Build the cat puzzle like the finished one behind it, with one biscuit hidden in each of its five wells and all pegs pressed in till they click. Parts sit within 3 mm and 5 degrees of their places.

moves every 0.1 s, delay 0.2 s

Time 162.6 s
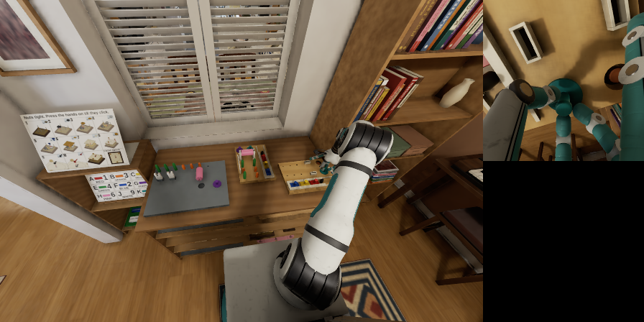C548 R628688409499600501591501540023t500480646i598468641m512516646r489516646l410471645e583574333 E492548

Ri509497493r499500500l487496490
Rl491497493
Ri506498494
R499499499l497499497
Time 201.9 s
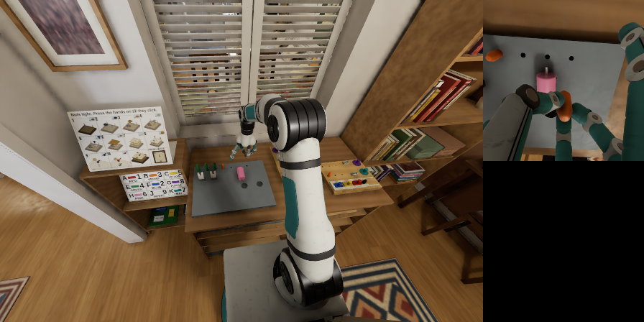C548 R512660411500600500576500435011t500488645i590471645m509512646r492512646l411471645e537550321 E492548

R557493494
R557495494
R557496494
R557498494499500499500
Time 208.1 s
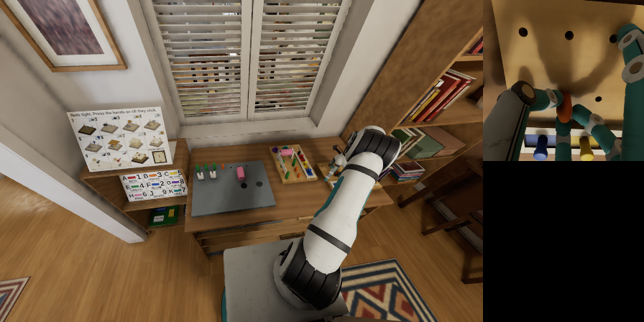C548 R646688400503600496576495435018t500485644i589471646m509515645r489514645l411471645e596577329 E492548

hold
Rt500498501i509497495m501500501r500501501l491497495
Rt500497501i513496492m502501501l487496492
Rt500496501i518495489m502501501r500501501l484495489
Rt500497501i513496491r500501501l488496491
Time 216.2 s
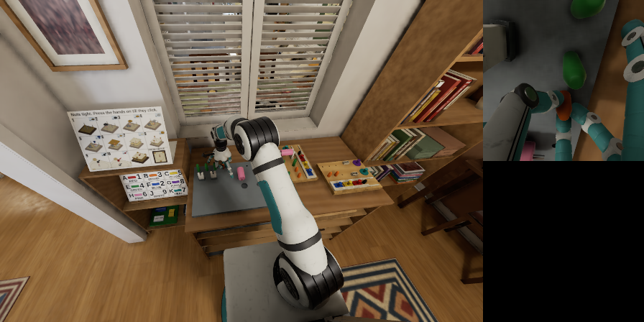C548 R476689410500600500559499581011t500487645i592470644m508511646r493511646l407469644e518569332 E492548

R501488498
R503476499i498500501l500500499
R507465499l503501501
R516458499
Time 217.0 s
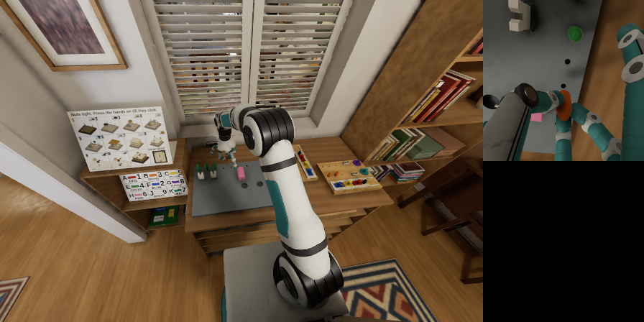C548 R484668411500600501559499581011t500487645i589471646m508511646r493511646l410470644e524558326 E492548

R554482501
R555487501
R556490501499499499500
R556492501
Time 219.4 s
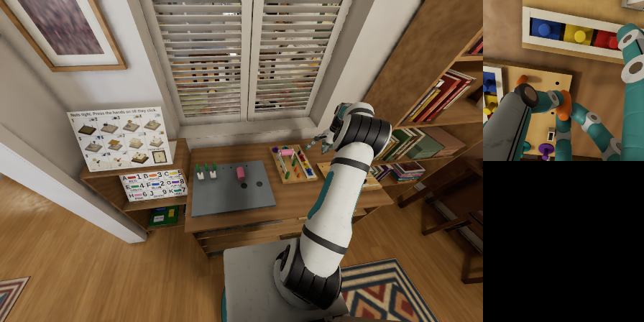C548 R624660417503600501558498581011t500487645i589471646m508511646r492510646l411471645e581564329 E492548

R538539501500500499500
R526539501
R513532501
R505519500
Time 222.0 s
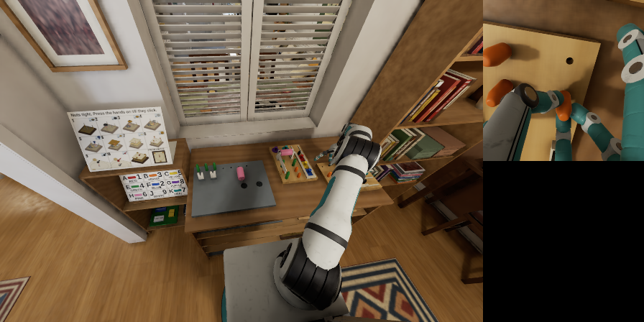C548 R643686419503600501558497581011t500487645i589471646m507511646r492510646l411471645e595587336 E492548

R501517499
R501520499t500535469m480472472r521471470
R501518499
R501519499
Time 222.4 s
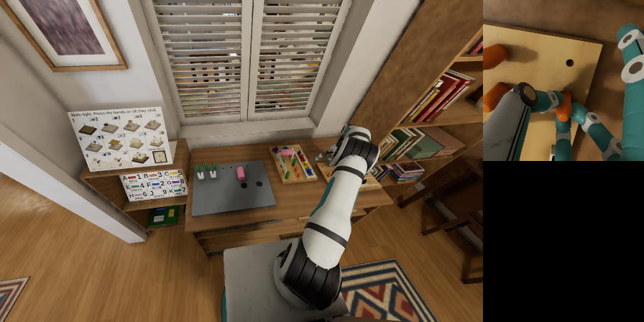C548 R644688420503600502558497581010t500486645i589471646m507511645r493510646l411471645e595589337 E492548

hold
hold
R501515499
R501510499
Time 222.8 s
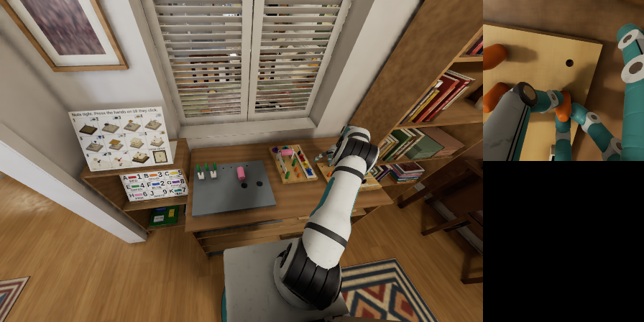C548 R644688420503600502558496581010t500486645i589471646m507510645r492510645l411471645e596589338 E492548

R501506499
R501503499t500529478m485478481r517478480
R501503499t500511494m494492495r506492495
R501503499t500499500m500499500r500499500
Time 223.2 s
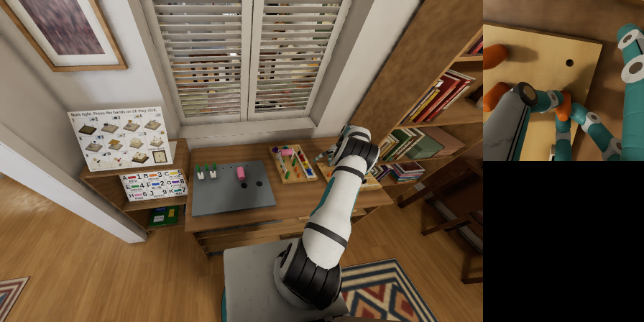C548 R643688419503600501558497581010t500486645i589471646m507511645r492510646l411471645e595589337 E492548

Rm500500499r500500499
Rt500500499m500500499r500500499
Rt500500499m500501499r500501499
Rt500498500m501502500r499502500
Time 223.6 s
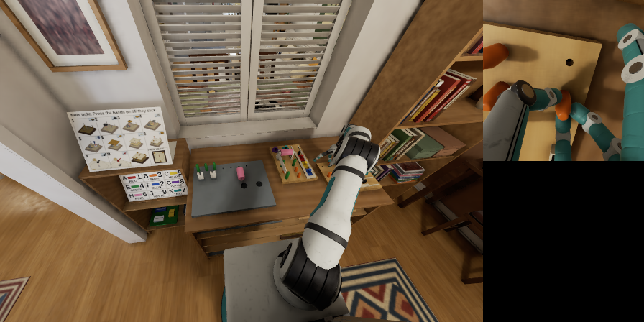C548 R643688419503600501558497581014t500483645i589471646m509512645r491511646l411471645e595588337 E492548

Rt500498500m501502500
Rm501502500r499502500
Ri502500499r499501500l498499499
Rt500499501i512496493m502502501r498503501l488496493
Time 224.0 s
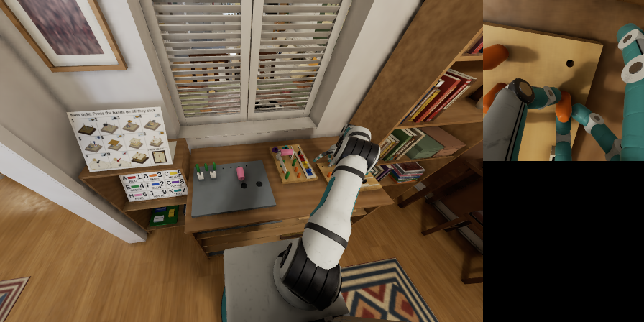C548 R643689419503600501558497581019t500481645i589471646m510514645r490513646l411471645e595588336 E492548

Ri513496492m502502501r498503501l484495490
Rt500499501i513496492l485495490
Rt500499501i512496491r499502500l488496491
Ri511497491m501501501l491497493
R501500500t500499500
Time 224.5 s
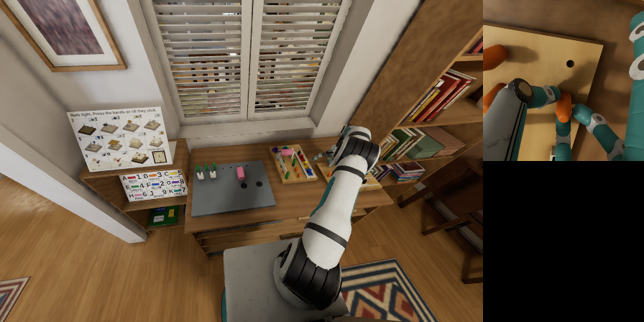C548 R643688419503600501558497581023t500480646i601467638m511516646r488516647l397467637e595588336 E492548

R501493500
R501485499i502499498
R500476499l500500499
R498470499
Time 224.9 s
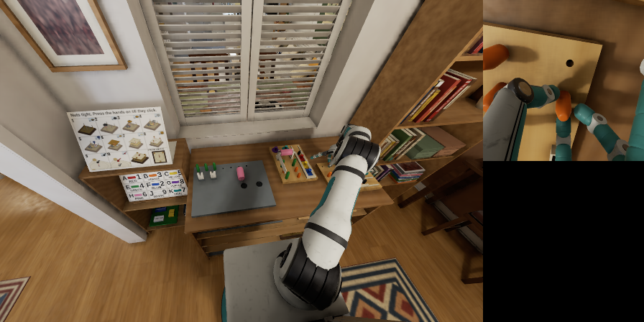C548 R643688419503600501558497581026t500479646i611464630m512517647r488517646l388464630e595588336 E492548

R487465499l499499499
R474463498l498499498
R462468498l496499496
R455476498l498500498
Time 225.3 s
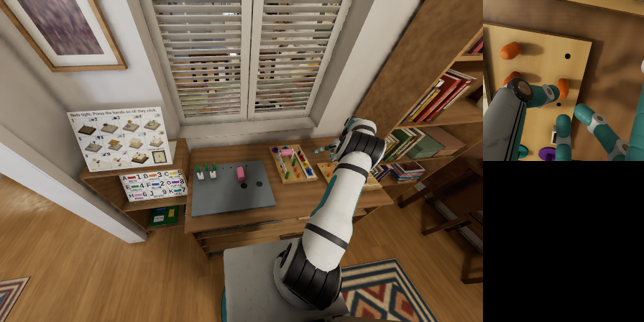C548 R642677418503600501558497581026t500479646i612463629m512517647r488517646l390465632e592579334 E492548

R451484497
R449489497
R448493497
R448496497
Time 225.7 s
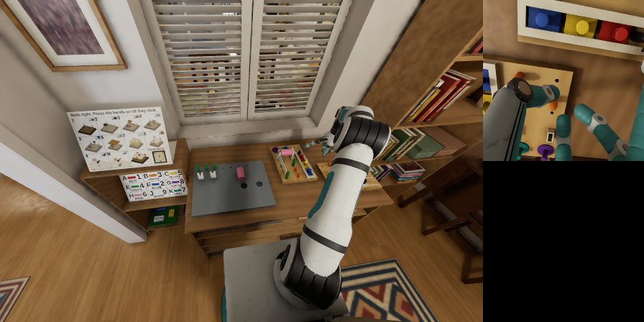C548 R624664418503600502558497581026t500479646i612463629m512517647r488517646l387464629e582565329 E492548

R448498497
R447499496500500502500
R447499497
R448500497
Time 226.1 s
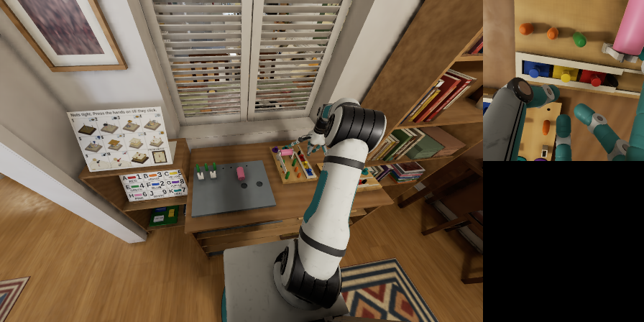C548 R599660416503600501558497581026t500479646i612463629m512517647r488517646l387464629e571556326 E492548

R448501497499500501500
R448501497
R448501497
R447501496
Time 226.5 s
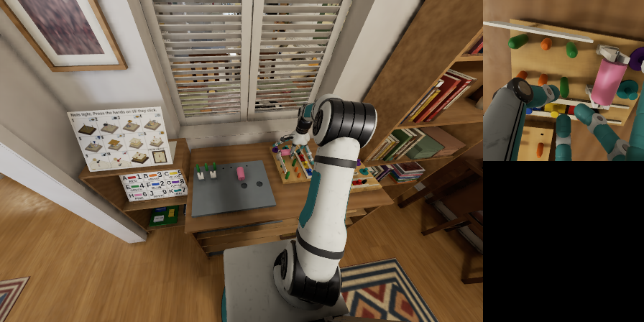C548 R575660415502600501558498581026t500479646i612463629m512517647r488517646l387464629e561551323 E492548

R447501496
R448501497
R448501497
R448501497
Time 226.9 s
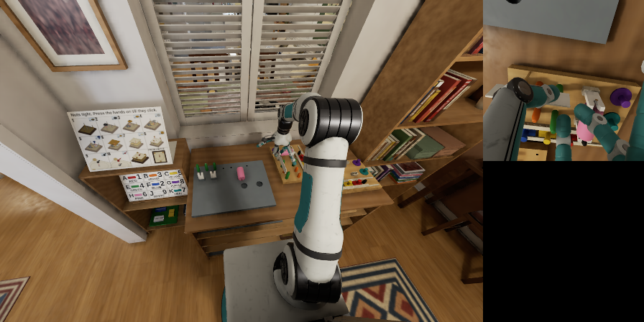C548 R552660413502600501558498581026t500479646i612463629m512517647r488517646l387464629e552549321 E492548

R448501496500500502500
R448501496
R448500497
R447500497
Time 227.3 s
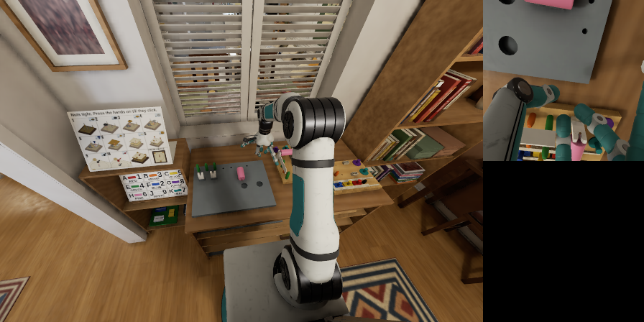C548 R529660412502600501558498581026t500479646i612463629m512517647r488517646l387464629e544549321 E492548

R447500497
R448501496
R448501496
R448501497
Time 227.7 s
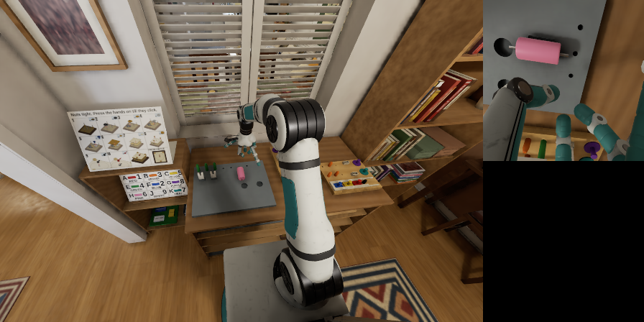C548 R505660411501600501559499581026t500479646i612463629m512517647r488517646l387464629e535550321 E492548

R448503497
R449505497
R451512496
R457519496500500502500
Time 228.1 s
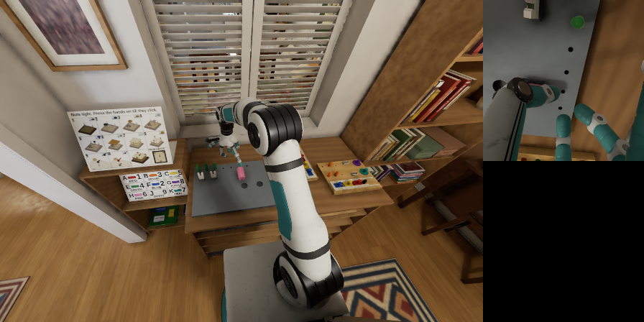C548 R482661410501600501559499581026t500479646i612463629m512517647r488517646l387464629e525555323 E492548

R473521497
R489519499
R498511499
hold
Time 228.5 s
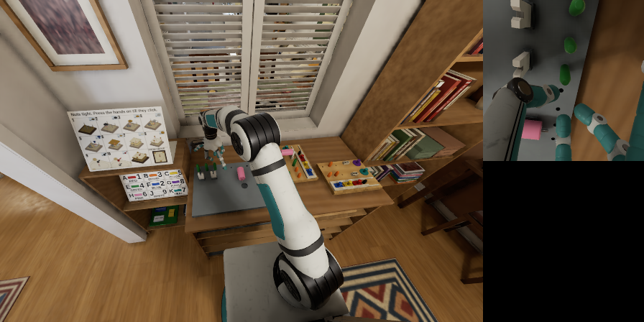C548 R464668408500600500559500581026t500479646i612463629m512517647r488517646l387464629e517562326 E492548

R502500498
hold
R502501499
R502506499
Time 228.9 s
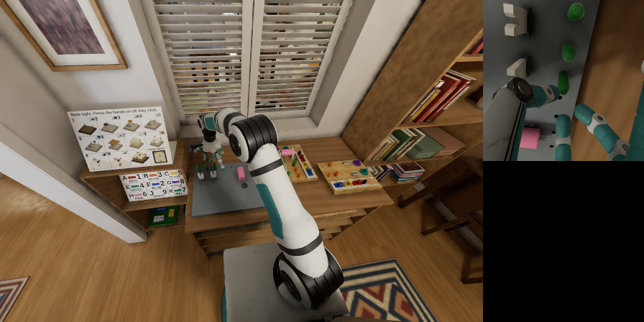C548 R463671408500600500559500581026t500479646i612463629m512517647r488517646l387464629e515564326 E492548

R502513499
R502522499
R502527499
R502523498
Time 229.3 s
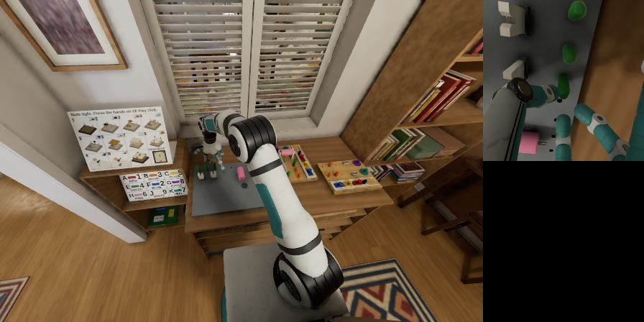C548 R463674409500600500559500581026t500479646i612463629m512517647r488517646l387464629e515565327 E492548

R502515498
hold
R501502499
hold
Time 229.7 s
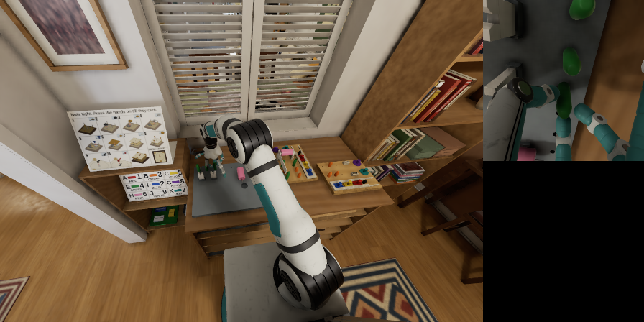C548 R463683408500600500559500581026t500479646i612463629m512517647r488517646l387464629e514569329 E492548

hold
Rt500501500m499498500r501499500
Rt500504500m497496500r503496500
Rt500504500m497496500
Rt500504500m496495500r503496500
Rt500504500m496495500r503496500
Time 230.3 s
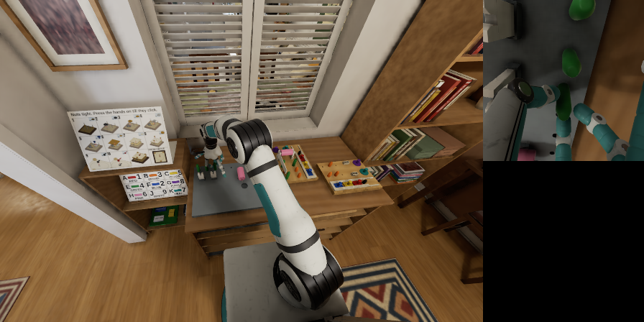C548 R463683408500600500559500581023t500480646i612463629m511516647r489516647l387464629e513569330 E492548

Rt500504500m496495499r503496500
Rt500507497m495494496r504495497l501500501
Rt500522484i497501503m487482485r512483486l505501504
Rt500534470i495502504m480473473r519474474l506502505
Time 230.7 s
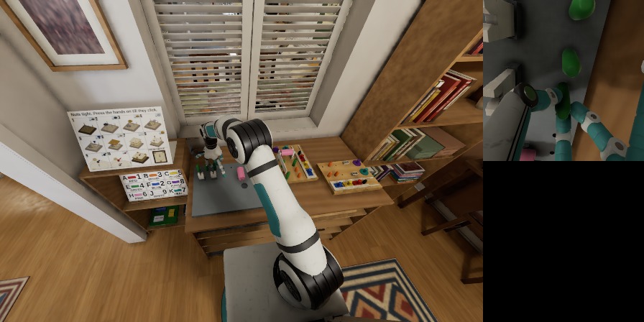C548 R463683408500600500559500581015t500484647i612463629m509512648r491512647l387464629e513569330 E492548

Rt500537466i494502505m479471469r521472470l506502505
Rt500535468i494502505m479471470r520472472l506502505
Ri494502505l506502505
Ri494502504l506502504
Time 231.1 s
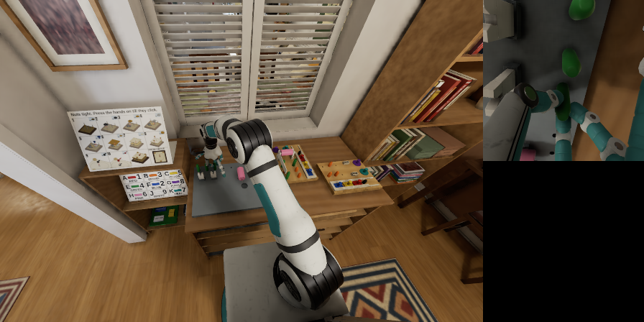C548 R463683408500600500559500581011t500486645i608465633m507510646r492511646l392465633e513569330 E492548

Ri494502504l506502504
Ri494502504l507502504
Ri493502504l507502504
Rt500534469i493502504l507502504
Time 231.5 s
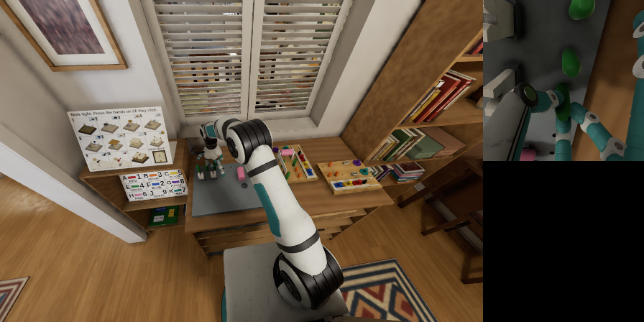C548 R463683408500600501559500581011t500486645i601467638m507510646r492511646l400468639e513569330 E492548

R502499498i494502504l506502503
Ri495502503l505502503
R502499498
hold
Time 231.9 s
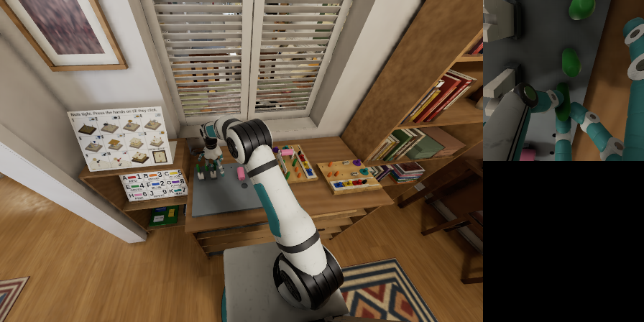C548 R463683408500600501559500581011t500486645i593470643m507510646r492511646l408470643e514569329 E492548

hold
R501491498
R502481498
R505469498499499500500
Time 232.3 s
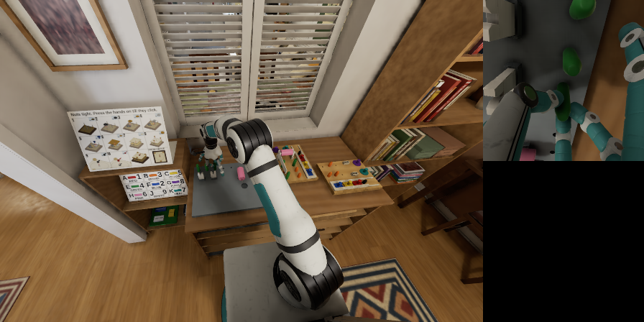C548 R463683408500600501559500581011t500486645i590471645m507510646r492511646l411471645e514569329 E492548

R511461499
R522457498500498500500
R534459497500496500500
R545466497500495500500
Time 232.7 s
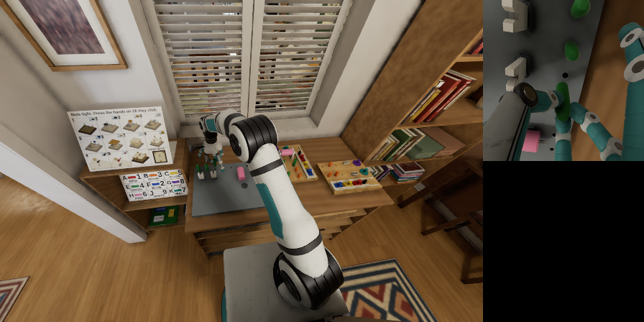C548 R465671408500600500558500581011t500486645i590471645m507510646r492511646l411471645e516563326 E492548

R550474498500494500500
R553480497500494500500t500534470i499500500r521472471
R555484497500494500500
R556488497500494499500
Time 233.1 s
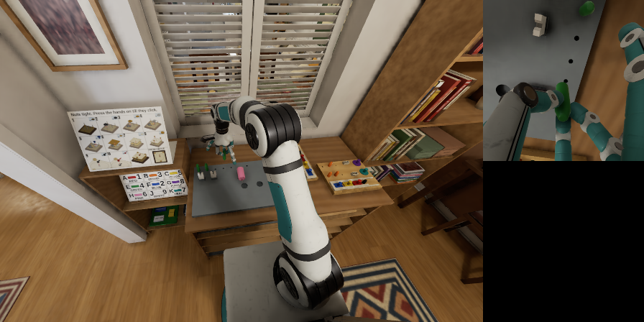C548 R482656408500600501552500585011t500486645i590471645m507510646r492511646l411471645e526552320 E492548

R556491497500493499500
R557494496500493500500
R557495496500494500500
R557497496500494499500
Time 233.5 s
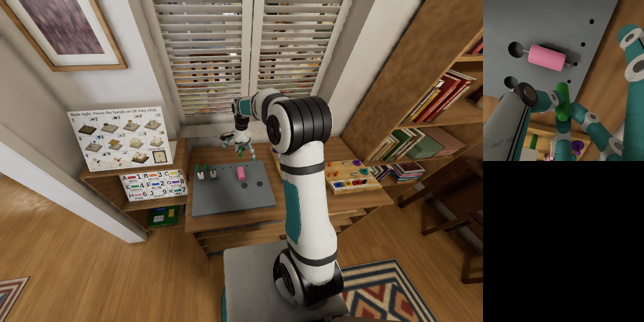C548 R505650407500600501544499590011t500486645i589471645m507510646r492511646l411471645e537545315 E492548

R557498497500494499500
R557499497500493500500
R558500496500493500500
R558501497500494500500
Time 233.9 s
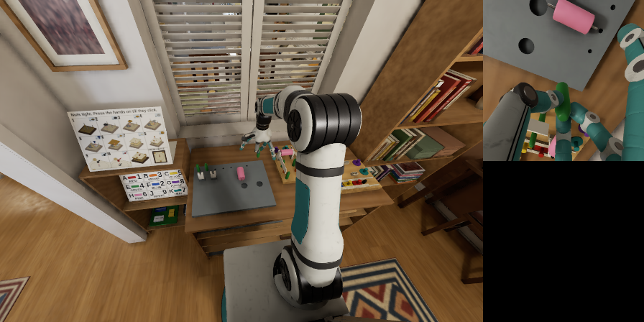C548 R529648406500600501535499594011t500486645i589471645m507510646r492511646l411471645e545542312 E492548

R557501497500494499500
R556501497500494499500
R557501496500494499500
R558501496500493500500
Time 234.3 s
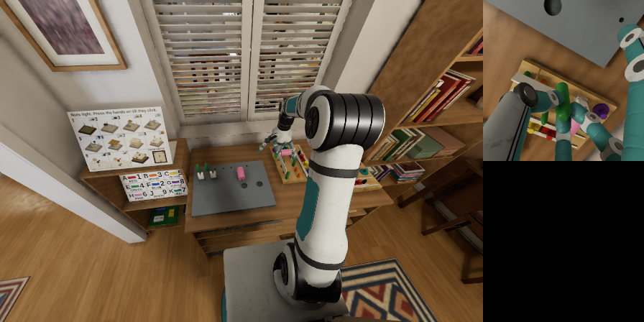C548 R553648405499600501525499597011t500486645i589471645m507510646r492511646l411471645e553542311 E492548

R557501497500493500500
R557501497500494499500
R557501497500494499500
R557502496500494500500
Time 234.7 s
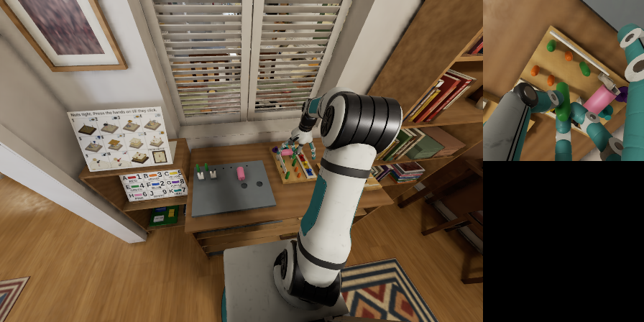C548 R578648405499600501516499599011t500486645i589471645m507510646r492511646l411471645e562543312 E492548

R557503497500493500500
R557504497500493499500
R556505497500494499500
R556507497501494500500
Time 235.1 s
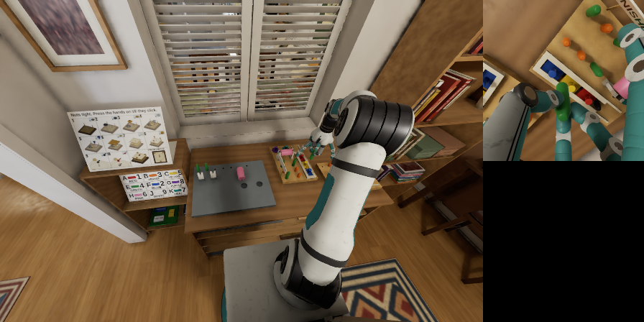C548 R602649404499600501506499600011t500486645i589471645m507510646r492511646l411471645e571547315 E492548

R556509497501494500500
R556512497500494499500t500534471
R555516497500494499500
R553521497500494499500
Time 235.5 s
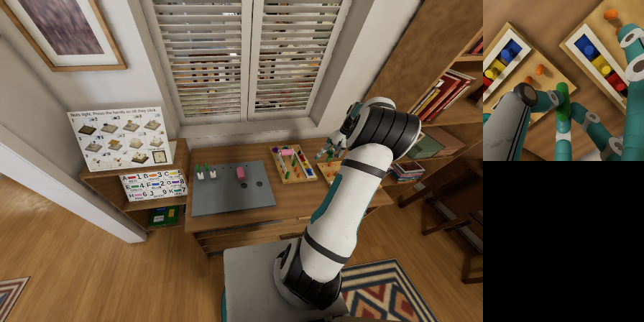C548 R626651403499600502497498600011t500486645i589471645m507510646r492511646l411471645e582554318 E492548

R550527497501494500500
R542535498501495500500
R533541498500497499500
R519536499500498499500
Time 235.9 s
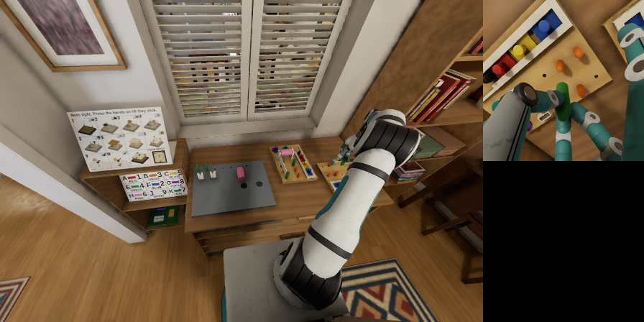C548 R648660402499600502487498599011t500486645i589471645m507510646r492511646l411471645e594566323 E492548

R508526500
R502513500
hold
hold
